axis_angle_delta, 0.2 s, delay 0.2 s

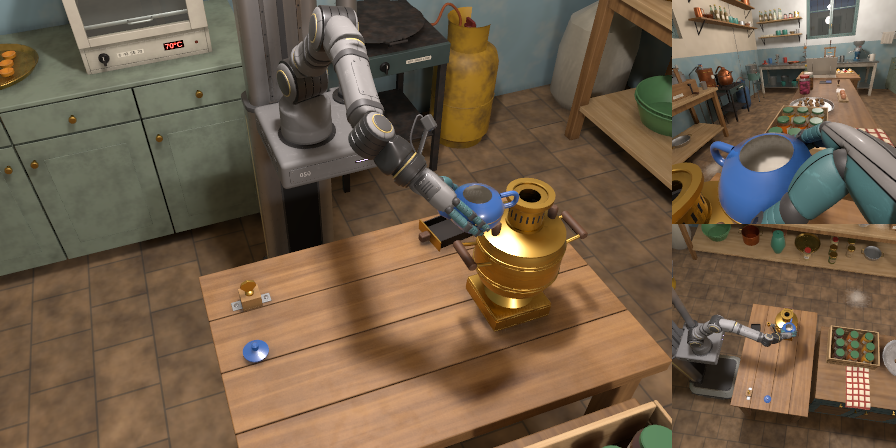R 661 126 1138, 7 75 -66, 100 -9 0, 81, tips 14 -11 103, 18 90 104, 3 86 106. Base. Camera 1352 -336 1867, -70 22 -68, 33 94 -4

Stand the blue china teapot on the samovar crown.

position: -1.5 10.1 3.1; rotation: 0.02 0.01 1.00 7.3; gripper: 7.2; thumb: -0.2 2.1 0.2; index: -0.1 -3.1 0.4; middle: 0.0 -1.6 0.0
base: 0.0 0.0 0.0
